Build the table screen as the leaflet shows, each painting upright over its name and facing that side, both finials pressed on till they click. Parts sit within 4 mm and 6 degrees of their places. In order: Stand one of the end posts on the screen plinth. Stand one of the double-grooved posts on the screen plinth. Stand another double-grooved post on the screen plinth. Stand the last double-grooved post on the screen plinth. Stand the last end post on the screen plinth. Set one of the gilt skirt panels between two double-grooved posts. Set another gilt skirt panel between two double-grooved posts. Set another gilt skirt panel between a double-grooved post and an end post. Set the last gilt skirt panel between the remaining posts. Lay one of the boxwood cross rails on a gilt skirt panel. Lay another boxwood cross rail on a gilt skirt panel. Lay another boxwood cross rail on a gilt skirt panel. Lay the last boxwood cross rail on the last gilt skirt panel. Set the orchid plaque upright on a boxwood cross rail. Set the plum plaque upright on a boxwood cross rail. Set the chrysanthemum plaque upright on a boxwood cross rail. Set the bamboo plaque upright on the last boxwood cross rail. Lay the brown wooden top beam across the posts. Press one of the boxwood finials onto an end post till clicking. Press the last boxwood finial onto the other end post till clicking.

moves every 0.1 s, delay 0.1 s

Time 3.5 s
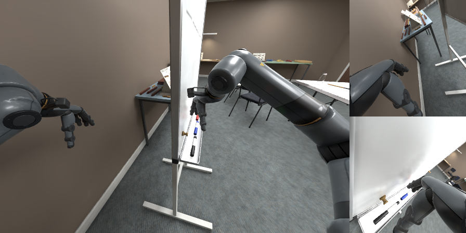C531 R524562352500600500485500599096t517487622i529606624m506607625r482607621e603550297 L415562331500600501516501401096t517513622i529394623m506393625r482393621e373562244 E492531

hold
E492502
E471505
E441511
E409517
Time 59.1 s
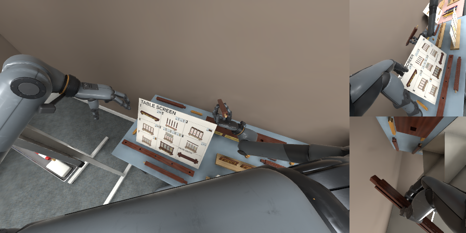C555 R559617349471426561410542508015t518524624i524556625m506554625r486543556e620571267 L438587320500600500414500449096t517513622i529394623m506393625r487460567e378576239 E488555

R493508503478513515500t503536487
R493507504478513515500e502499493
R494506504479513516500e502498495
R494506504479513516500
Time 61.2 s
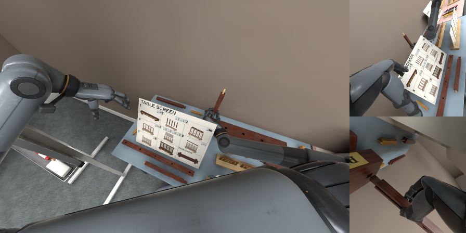C555 R556634354538497593408509538015t517523624i524555625m506554625r486543556e619575261 L438587320500600500414500449096t517513622i529394623m506393625r487460567e378576239 E488555

hold
hold
hold
R499501500
hold
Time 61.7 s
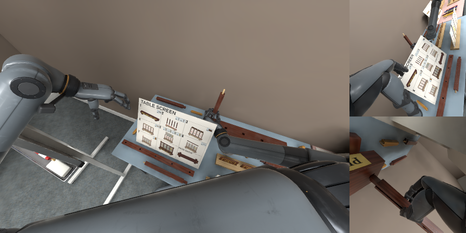C555 R556635354538497593408510538015t517523624i524555625m506554625r486543556e619575261 L438587320500600500414500449096t517513622i529394623m506393625r487460567e378576239 E488555

R499502500501499500500
R500504500
R500505499t502536487m500479486
R500504499
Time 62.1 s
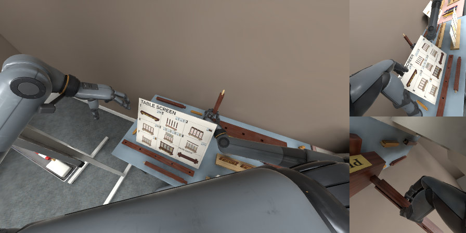C555 R556636354537496593408509537015t517523624i524555625m506554625r486543556e619577261 L438587320500600500414500449096t517513622i529394623m506393625r487460567e378576239 E488555

R500505500
R500505500
R500505500
R500505500
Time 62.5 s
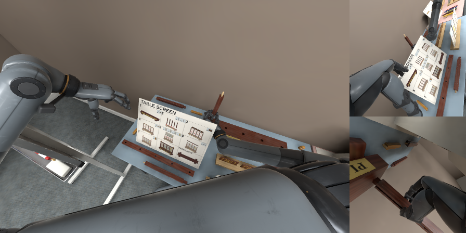C555 R556638354537496593408509537015t517523624i524555625m506554624r486543556e618579261 L438587320500600500414500449096t517513622i529394623m506393625r487460567e378576239 E488555

R500505500
R500505500
R500504500
R500503500
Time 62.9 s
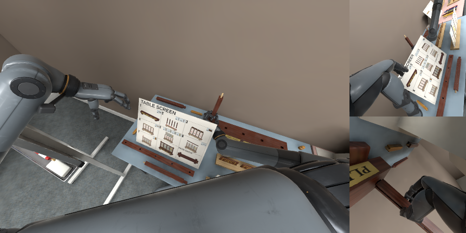C555 R556640354537496593408509537015t517523624i524555625m506554624r486543556e617580261 L438587320500600500414500449096t517513622i529394623m506393625r487460567e378576239 E488555

hold
R500501499
hold
hold
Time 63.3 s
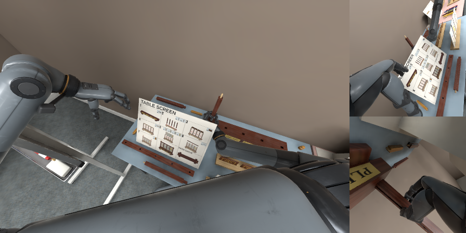C555 R555641354537496593408509537015t517523624i524555625m506554624r486543556e617580261 L438587320500600500414500449096t517513622i529394623m506393625r487460567e378576239 E488555

hold
Rt500519496i499491497m500488494
Rt501500500i500499500m500499500
Rt500499500i500501500m500501500
Rt500499500i500502500m500502500
Rt500499499i500502499m500502499
Rt500499499i500503499m500503499
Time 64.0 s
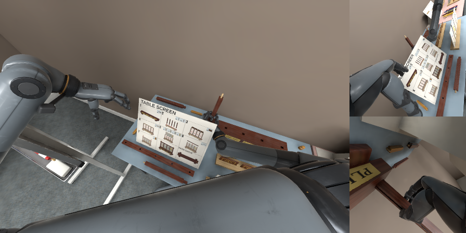C555 R555641354537496593408509537020t517520624i524557625m506556625r486543556e617580260 L438587320500600500414500449096t517513622i529394623m506393625r487460567e378576239 E488555

Rt500495500i501512500m500513500r500499504
Rt500493500i502516500m500517500r500497506
Rt500496500r500498507
Rt500501500m500507500r500499506
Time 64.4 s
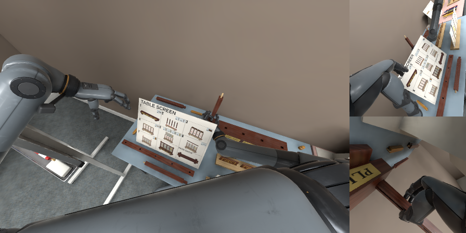C555 R556641354537496593408509537038t517515624i526570625m506570624r487541560e617580260 L438587320500600500414500449096t517513622i529394623m506393625r487460567e378576239 E488555

Rt500504500r500500505
Rt500504500
Rt500503500
hold
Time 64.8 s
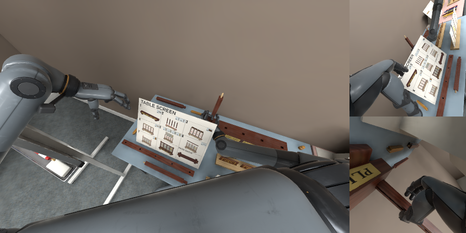C555 R555641354537496593408509537040t517518623i526574624m506574624r487540566e617580260 L438587320500600500414500449096t517513622i529394623m506393625r487460567e378576239 E488555

hold
hold
R500499498
R500498496
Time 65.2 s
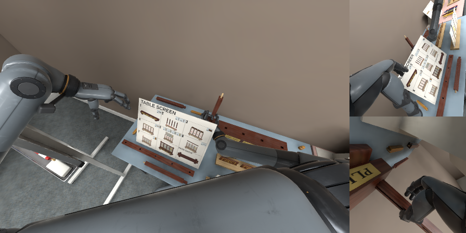C555 R555641354537496593408509537038t517519624i526574624m506574624r487540566e617580260 L438587320500600500414500449096t517513622i529394623m506393625r487460567e378576239 E488555

R500496491
R500495484
R504493479500499501500
R511489476500499502500
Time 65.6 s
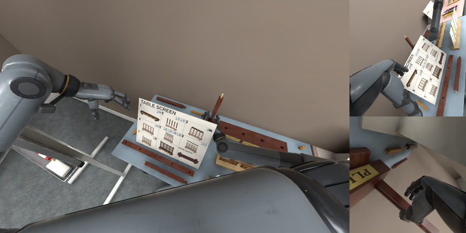C555 R555640349537496593407509537038t517519624i526574624m506574624r487540566e618578259 L438587320500600500414500449096t517513622i529394623m506393625r487460567e378576239 E488555

R523488479501497506500e512468496
R537489486502493512500
R544491493500491516500
R547493499497492518500
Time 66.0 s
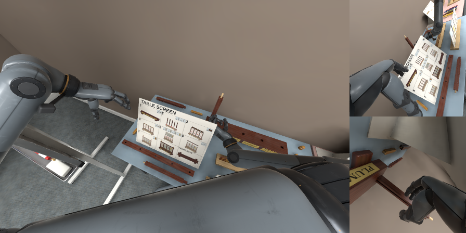C555 R565635341531499595405499531038t517519624i526574624m506574624r487540566e624564257 L438587320500600500414500449096t517513622i529394623m506393625r487460567e378576239 E488555

R547494503492494518500
R544494504486498515500
R539494504481502512500
R536494505477505511500
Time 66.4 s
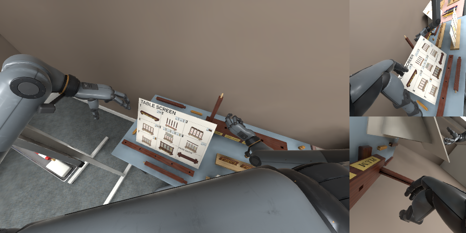C555 R585633341521519596406478525038t517519624i526574624m506574624r487540566e625545260 L438587320500600500414500449096t517513622i529394623m506393625r487460567e378576239 E488555

R532495507478509511500
R527497508481513512500
R522499510484516513500
R518501512486519514500
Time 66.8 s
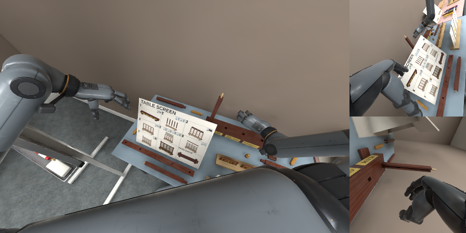C555 R600632344525553581414473544038t517519624i526574624m506574624r487540566e620527268 L438587320500600500414500449096t517513622i529394623m506393625r487460567e378576239 E488555

R515503512488520514500
R513502511490519512500
R511502509492516509500
R508501507495511506500
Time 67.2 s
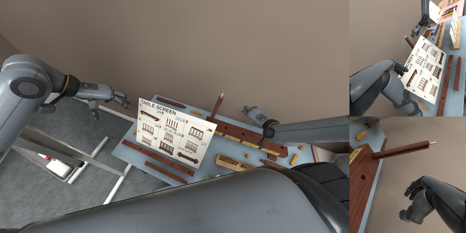C555 R608634349534574559440469574038t517519624i526574624m506574624r487540566e618523269 L438587320500600500414500449096t517513622i529394623m506393625r487460567e378576239 E488555

R504500503497506504500
R501500501
hold
hold
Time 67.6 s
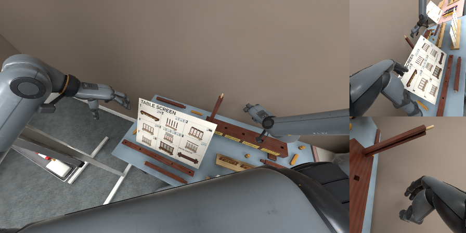C555 R609634350534578553448469580038t517519624i526574624m506574624r487540566e618522269 L438587320500600500414500449096t517513622i529394623m506393625r487460567e378576239 E488555

B500500499
B496500490
B490500474
R502499497 B484501456
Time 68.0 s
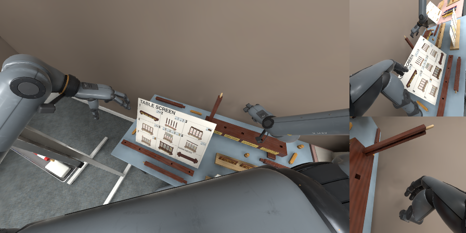C555 R610634350535578553448469580038t517519624i526574624m506574624r487540566e619522268 L438587320500600500414500449096t517513622i529394623m506393625r487460567e379576238 E488555

L503498497 B479501442
R503500496 B476501436
R501500498500501500500 L502499499 B476502436
B478501440
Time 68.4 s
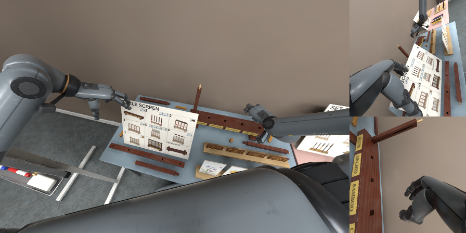C555 R610634350535578553448469580038t517519624i526574624m506574624r487540566e617522270 L438587320500600500414500449096t517513622i529394623m506393625r487460567e377576240 E488555

B482501452
R498499502 B487501469
L498501501 B494500486
R498500503500499500500 L497501501
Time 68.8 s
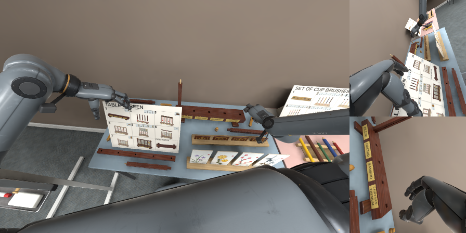C555 R609634350535578553449469580038t517519624i526574624m506574624r487540566e617522270 L438587320500600500414500449096t517513622i529394623m506393625r487460567e378576240 E488555

hold
hold
hold
hold
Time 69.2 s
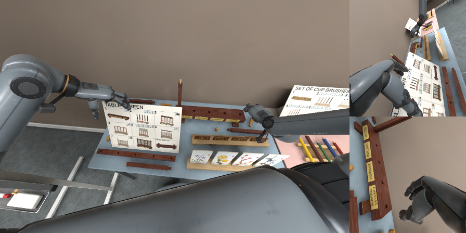C555 R609634350534578553448469580038t517519624i526574624m506574624r487540566e618522269 L438587320500600500414500449096t517513622i529394623m506393625r487460567e378576238 E488555

hold
hold
hold
L500500500
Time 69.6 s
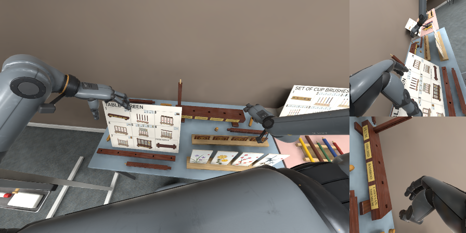C555 R609634350534578553448469580038t517519624i526574624m506574624r487540566e618522269 L438587320500600500414500449096t517513622i529394623m506393625r487460567e378576239 E488555

hold
R502502499500498503500
R504505499500496507500 L500500500
R506510498499494512500
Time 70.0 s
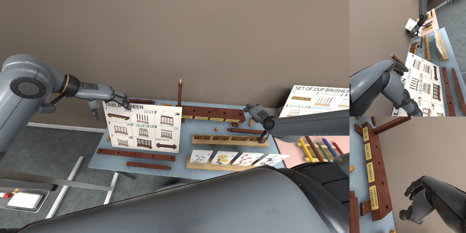C555 R610635350531579553447467578038t517519624i526574624m506574624r487540566e618523269 L438587320500600500414500449096t517513622i529394623m506393625r487460567e378576239 E488555

R508514497498493517500
R509518497495495522500
R509522496492498525500
R509523496490502525500
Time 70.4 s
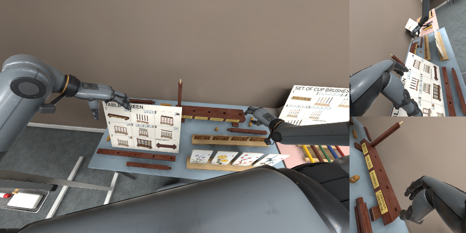C555 R612642349503587550452458577038t517519624i526574624m506574624r487540566e621530267 L438587320500600500414500449096t517513622i529394623m506393625r487460567e378576239 E488555

R508522497487506522500
R507520500484510518500
R508518501482513514500
R509516502480515512500 L499500500
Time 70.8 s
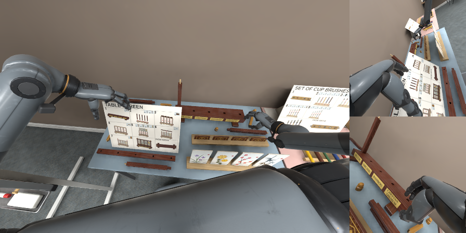C555 R616653347479594528478467592038t517519624i526574624m506574624r487540566e624543264 L438587320500600500414500449096t517513622i529394623m506393625r487460567e378576239 E488555

R510516501479516511500
R511514499481515511500
R513512498484513512500
R511509498489510510500
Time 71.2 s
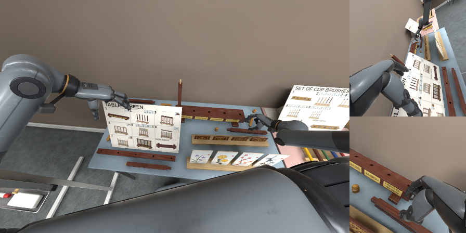C555 R620659346466594506503494600038t517519624i526574624m506574624r487540566e624547266 L438587320500600500414500449096t517513622i529394623m506393625r487460567e378576239 E488555

R507506498494507507500
R503502498497503504500
R501500499
hold
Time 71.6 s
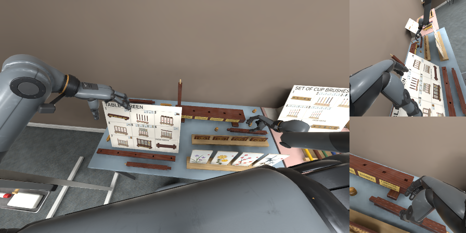C555 R622661345460592503509501600038t517519624i526574624m506574624r487540566e623548267 L438587320500600500414500449096t517513622i529394623m506393625r487460567e378576239 E488555

hold
R499504500
R498509500
R497515500
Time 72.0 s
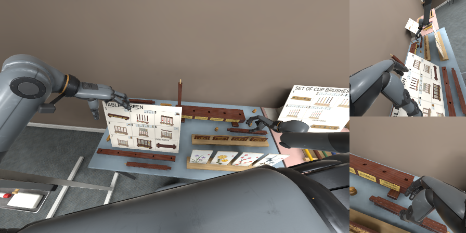C555 R622662345461592503509501600038t517519624i526574624m506574624r487540566e623549267 L438587320500600500414500449096t517513622i529394623m506393625r487460567e378576239 E488555

R496519500
R497519500
R497516501499501500500t500503500i500498500m500498500
R497511501t500505500i500496500m500495500
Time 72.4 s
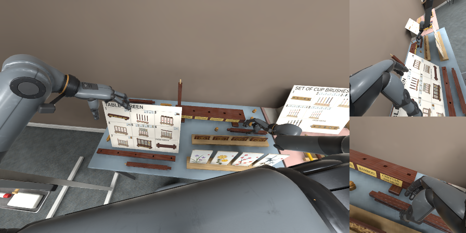C555 R620670345460592503509501600038t517519624i526574624m506574624r487540566e623556268 L438587320500600500414500449096t517513622i529394623m506393625r487460567e378576239 E488555

R498507500500500500500
Rt500504500i500496500m500495500
Rt500504500i500496500m500495500
Rt500504500i500496500m500495500
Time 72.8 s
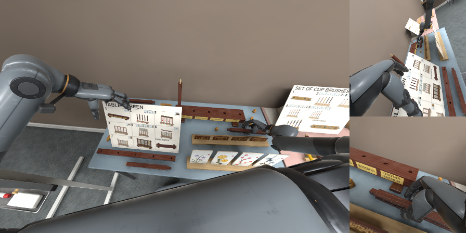C555 R620673345460592502509501600027t517525624i526569624m506567624r487540566e622559268 L438587320500600500414500449096t517513622i529394623m506393625r487460567e378576239 E488555

Rt500504500i500496500m500495500
Rt500504500i500496500m500495500
Rt500504500i500496500m500495500
Rt500499500i500496500m500501500
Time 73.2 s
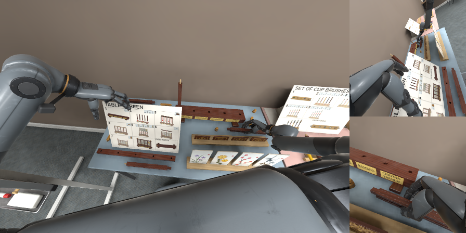C555 R620673345460592503509501600019t517527624i525564624m506563625r487540566e622559268 L438587320500600500414500449096t517513622i529394623m506393625r487460567e378576239 E488555

Ri500496500
Rt501509498i500498499m500495498
Rt502523493i499493497m500488496r500500498
Rt504534487i499487495m500484493r500500497
Rt504535485i499484494m500483492
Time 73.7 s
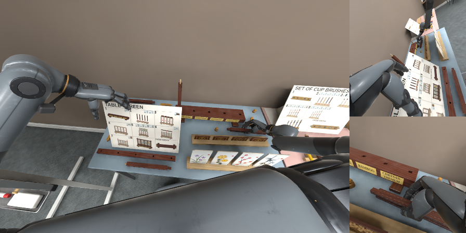C555 R620673345460592503509501600017t517529623i525563624m506562625r487540565e622559268 L438587320500600500414500449096t517513622i529394623m506393625r487460567e378576239 E488555

R500497500r500500497
R500492500t504533486r500500497
R500484500
R500479499r500500497
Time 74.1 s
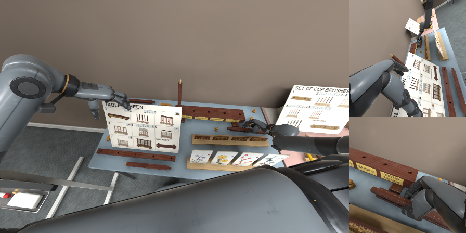C555 R619670345460592503509501600015t517530623i525563624m506562625r487540562e623556267 L438587320500600500414500449096t517513622i529394623m506393625r487460567e378576239 E488555

R500479500
R500484500
R499491500r500501498
hold
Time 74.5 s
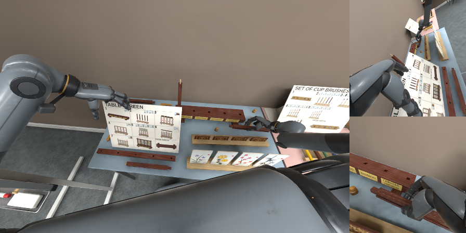C555 R620662345461592503509501600015t517530623i525563624m506562625r487541559e624549267 L438587320500600500414500449096t517513622i529394623m506393625r487460567e378576239 E488555

hold
Rm500482491r500501498
R499499500
R494496500500499499500
R487493501500497498500
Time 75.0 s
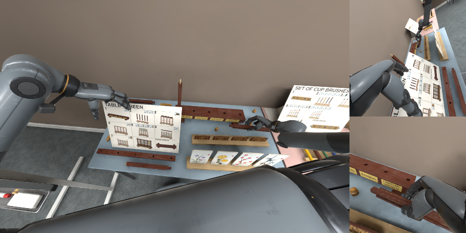C555 R619662345460592502509501600015t517530623i525563624m506562625r486542556e623549267 L438587320500600500414500449096t517513622i529394623m506393625r487460567e378576239 E488555

R478489503501492495500
R472485506502488492500
R474484507503487489500
R479486507504488488500
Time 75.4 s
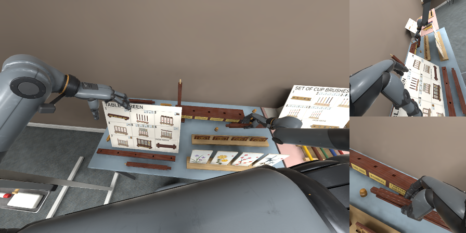C555 R610657347469595500496499600015t517530623i525563624m506562625r486542556e623544266 L438587320500600500414500449096t517513622i529394623m506393625r487460567e378576239 E488555

R480487506503487488500
R479485507504484486500
R477481510506481482500
R476479511506479480500
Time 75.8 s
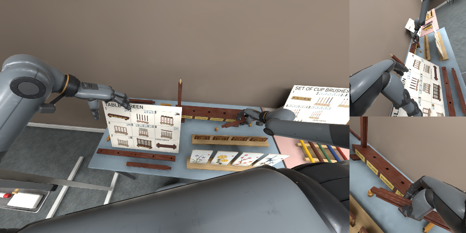C555 R601651350490599501472496596015t517530623i525563624m506562625r486542556e625547260 L438587320500600500414500449096t517513622i529394623m506393625r487460567e378576239 E488555

R475478512507479480500
R474480512509480481500
R473483510510480482500
R472484510513481484500
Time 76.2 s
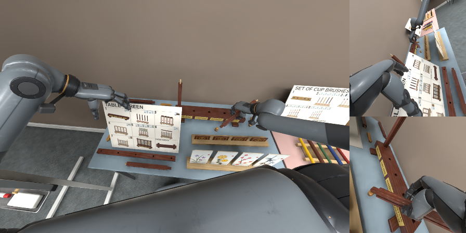C555 R591642356518597514443498582015t517530623i525563624m506562625r486542556e625549259 L438587320500600500414500449096t517513622i529394623m506393625r487460567e378576239 E488555

R471486511516482485500
R471487511517482485500
R470487512518482486500
R472488512518481487500
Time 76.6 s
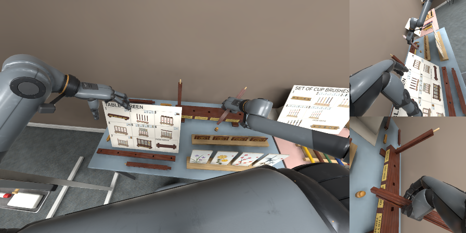C555 R580636361531587540424498565015t517530623i525563624m506562625r486542556e624559257 L438587320500600500414500449096t517513622i529394623m506393625r487460567e378576239 E488555

R474489512518480488500
R477491512518480490500
R481493513518479492500
R484495512517479493500
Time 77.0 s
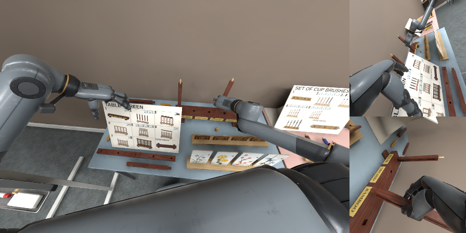C555 R568631368528566570408499538015t517530623i525563624m506562625r486542556e622571255 L438587320500600500414500449096t517513622i529394623m506393625r487460567e378576239 E488555

R487498512516480494500
R490503510512484496500
R493508507508489498500
R497509503505494499500
